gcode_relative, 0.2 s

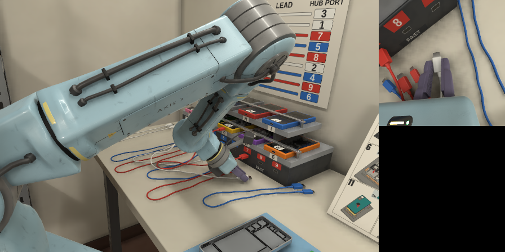R 570 -239 834, 36 -65 -67, -88 -48 0, 15. Base. Camera -95 -330 1213, 88 33 -34, 37 -93 3

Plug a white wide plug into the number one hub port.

G91 G1 X-1.5 Y4.9 Z21.0 A0.0 B0.0 C0.0 S8.7
